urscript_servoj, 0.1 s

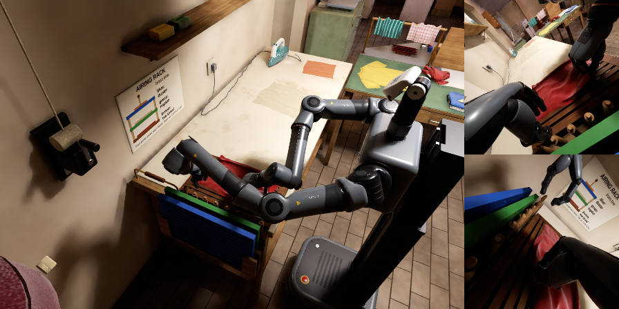R joints 94 3 -90 88 56 -90 110, 472 220 920, 1 -11 -99, 100 -6 1, 0, tips 15 38 125, 24 50 125, 6 50 125, -13 47 121. L joints 61 52 -30 59 100 -98 -70, 650 313 1000, -1 0 -100, -5 100 0, 30, tips 17 -23 123, 26 -69 124, 6 -71 125, -15 -70 121. Torso joints 630. Base. Camera 169 936 1885, 35 -64 -69, -88 -48 0
servoj([1.6493, 0.0493, -1.5744, 1.5391, 0.9818, -1.5732, 1.9240]) # right
rq_move(255) # right
set_thumb([0.015, 0.038, 0.125]) # right
set_index([0.024, 0.050, 0.125]) # right
set_middle([0.006, 0.050, 0.125]) # right
set_ring([-0.013, 0.047, 0.121]) # right
servoj([1.0715, 0.9124, -0.5200, 1.0288, 1.7476, -1.7030, -1.2220]) # left
rq_move(175) # left
set_thumb([0.017, -0.023, 0.123]) # left
set_index([0.026, -0.069, 0.124]) # left
set_middle([0.006, -0.071, 0.125]) # left
set_ring([-0.015, -0.070, 0.121]) # left
set_torso([0.630])
set_base([0.000, 0.000, 0.0000])

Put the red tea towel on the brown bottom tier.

servoj([1.6459, 0.0827, -1.5696, 1.5755, 0.9797, -1.5807, 1.9229]) # right
set_thumb([0.018, 0.057, 0.118]) # right
set_index([0.023, 0.040, 0.121]) # right
set_middle([0.006, 0.044, 0.122]) # right
set_ring([-0.013, 0.048, 0.121]) # right
set_thumb([0.017, -0.023, 0.124]) # left
set_middle([0.006, -0.070, 0.124]) # left
set_ring([-0.015, -0.071, 0.121]) # left
set_base([0.000, 0.000, 0.0002])
